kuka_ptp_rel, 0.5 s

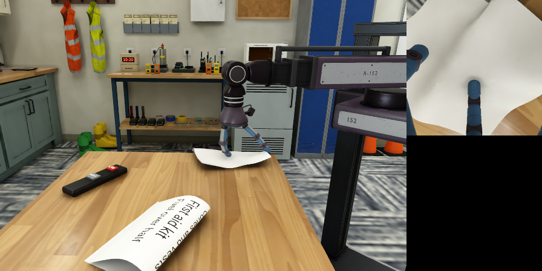R joints 35 38 38 0 -90 -96, 472 -296 916, 0 0 -100, 49 87 0, 115, tips 0 -71 147, 97 56 127, -12 7 147. Torso joints 682. Camera 1148 289 1260, -65 -69 -31, -73 68 1

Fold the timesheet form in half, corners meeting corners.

GRIP(114.5)
